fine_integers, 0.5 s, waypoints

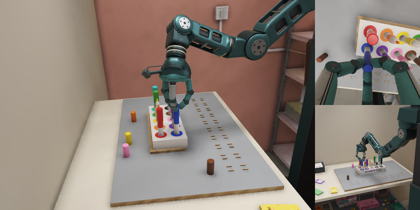R 633 -27 161, 0 -1 -100, -61 -79 1, 13, tips 0 -15 151, 14 8 151, -13 7 151. Camera 947 638 498, -32 -85 -41, -93 38 -6
63294,-2673,16081,29619,-10139,55,1344,0,-1486,15069,1361,786,15079,-1255,724,15096

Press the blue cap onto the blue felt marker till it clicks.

63311,-2685,15339,29614,-10146,46,1316,0,-1618,15090,1470,791,15091,-1357,726,15099
